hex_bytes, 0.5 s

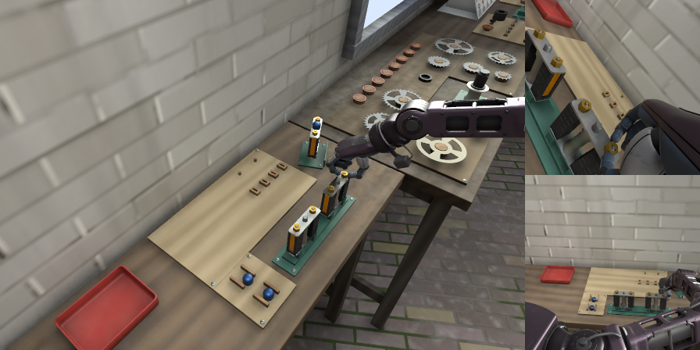R 188 580 586, -6 100 2, -96 -6 28, 6, tips 15 26 91, 15 53 92, 5 36 63, -8 34 56, -18 32 50. Base. Camera 1536, 0 70 71, 100 -1 0

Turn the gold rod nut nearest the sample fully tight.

800800800800800800FFF8198BA77B8207417708018007C28017FF7D080680C7E4800800800
